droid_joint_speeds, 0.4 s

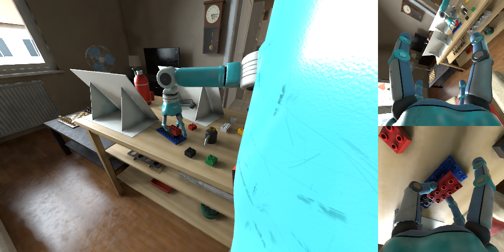R joints 23 57 -26 89 60 -89 -54, 425 -459 48, -1 -2 -100, 28 96 -2, 25, tips 0 -18 123, 75 0 122, 0 20 122, -75 0 122. L joints 26 48 17 101 -60 92 -150, 421 310 407, 13 -96 -26, -96 -7 -26, 126, tips 0 73 123, 73 0 123, 0 -73 123, -73 0 123. Torso joints 481. Base. Head -60 30. Camera 122 -78 339, 44 -75 -50, -86 -51 0

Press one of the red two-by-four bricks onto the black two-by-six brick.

[0.02, -0.02, -0.01, -0.03, -0.01, 0.00, -0.01, 0.92, 0.000, 0.001, -0.003, 0.000, 0.000, 0.000, 0.000, 0.000, 0.000, 0.000, 0.000, 0.000, 0.00, 0.00, 0.00, 0.00, 0.00, 0.00, 0.00, 0.00, 0.000, 0.000, 0.000, 0.000, 0.000, 0.000, 0.000, 0.000, 0.000, 0.000, 0.000, 0.000, 0.000, 0.000, 0.000, 0.000, 0.00, 0.00]
